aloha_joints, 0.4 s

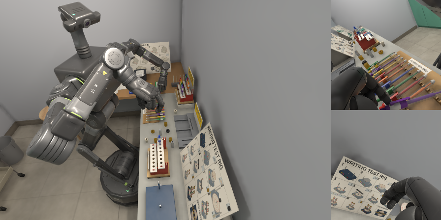R joints 104 57 -64 121 82 -101 61, 397 -221 488, 0 0 -100, 100 1 0, 43, tips 15 18 124, 24 76 126, 6 76 126, -10 40 66, -21 39 59. L joints -27 75 -5 87 132 -72 -105, 218 414 73, -13 -27 -95, -18 95 -25, 3, tips 15 -33 124, 16 -59 125, 6 -43 73, -10 -40 64, -21 -39 58. Torso joints 385. Base. Camera 599 -689 928, -21 71 -67, 97 25 -4
[-0.472, 1.306, -0.091, 1.512, 2.311, -1.253, -1.838, 0.03, 0.015, -0.033, 0.124, 0.016, -0.059, 0.125, 0.006, -0.043, 0.073, -0.010, -0.040, 0.064, -0.021, -0.039, 0.058, 1.808, 0.990, -1.124, 2.118, 1.430, -1.766, 1.056, 0.45, 0.015, 0.018, 0.124, 0.024, 0.076, 0.126, 0.006, 0.076, 0.126, -0.010, 0.040, 0.066, -0.021, 0.039, 0.059, 0.385, 0.000, 0.000, 0.000]

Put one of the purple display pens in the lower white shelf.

[-0.659, 1.396, 0.068, 1.580, 2.404, -1.222, -1.835, 0.00, 0.015, -0.038, 0.123, 0.016, -0.056, 0.124, 0.006, -0.043, 0.070, -0.010, -0.041, 0.062, -0.021, -0.039, 0.056, 1.808, 0.990, -1.124, 2.117, 1.430, -1.766, 1.056, 0.45, 0.015, 0.018, 0.124, 0.024, 0.076, 0.126, 0.006, 0.076, 0.126, -0.010, 0.040, 0.066, -0.021, 0.039, 0.059, 0.385, 0.000, 0.000, 0.000]
